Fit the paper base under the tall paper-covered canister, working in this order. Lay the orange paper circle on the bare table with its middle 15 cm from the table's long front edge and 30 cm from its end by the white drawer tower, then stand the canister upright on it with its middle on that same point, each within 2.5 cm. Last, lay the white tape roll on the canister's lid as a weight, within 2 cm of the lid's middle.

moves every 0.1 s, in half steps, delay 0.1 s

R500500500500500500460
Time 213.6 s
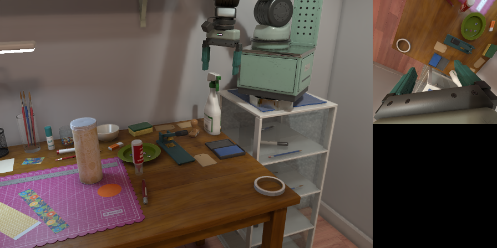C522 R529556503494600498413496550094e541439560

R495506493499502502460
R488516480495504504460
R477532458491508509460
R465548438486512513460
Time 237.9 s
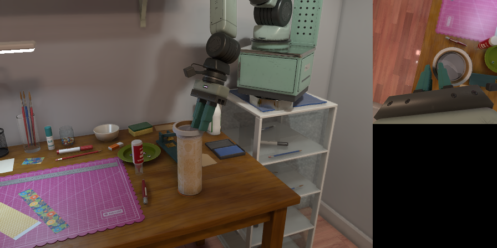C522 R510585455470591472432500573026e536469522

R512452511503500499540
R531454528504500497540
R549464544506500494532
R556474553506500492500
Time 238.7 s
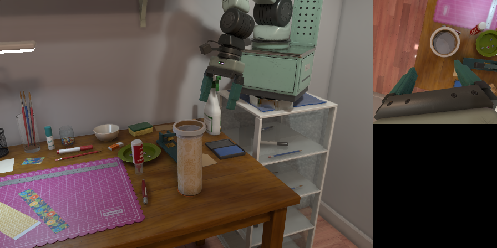C522 R524572468475594477432500573094e540454533

hold
hold
hold
hold
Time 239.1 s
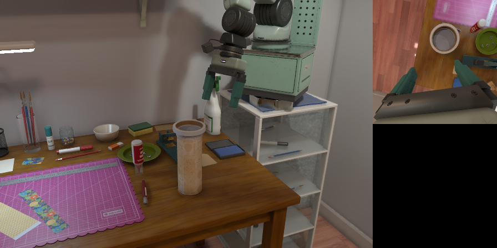C522 R525572469476595478432500573094e541453534

hold
hold
hold
hold
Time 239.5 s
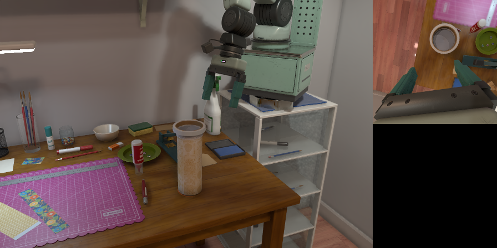C522 R525572469476595478432500573094e541453534

hold
hold
hold
hold
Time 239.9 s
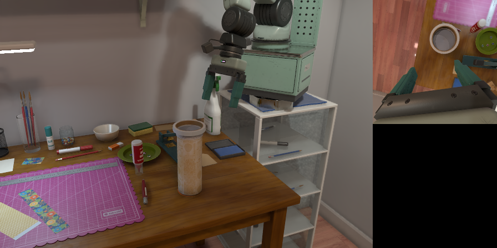C522 R525572469476595478432500573094e541453534

done
